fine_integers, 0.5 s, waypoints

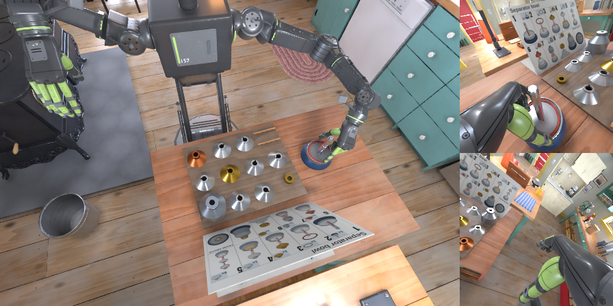R 369 -324 383, 0 0 -100, 100 0 0, 96, tips 15 -12 123, 21 106 124, 4 106 125, -13 107 122, -28 104 102. L 509 431 75, -10 -44 -89, -97 23 -1, 64, tips 15 6 124, 15 -102 125, 6 -43 74, -10 -40 66, -21 -39 59. Base. Camera 825 -18 827, -43 10 -90, 19 98 1
36899,-32414,38268,-22200,-22198,16,9600,1495,-1202,12307,2111,10563,12425,395,10632,12533,-1254,10667,12163,-2815,10435,10223,50933,43069,7490,17124,-21566,4090,6413,1512,627,12410,1529,-10227,12484,603,-4345,7421,-981,-4002,6567,-2097,-3904,5934,0,0,0

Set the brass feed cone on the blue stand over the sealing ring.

36881,-32449,38268,-22194,-22192,6,9600,1492,-1200,12307,2113,10562,12425,393,10631,12533,-1256,10666,12164,-2816,10434,10224,50925,40795,18226,17635,-21221,4215,3418,1527,-1373,12475,1533,-8262,12568,604,-4346,7432,-994,-4022,6511,-2153,-3908,5876,-5,7,1
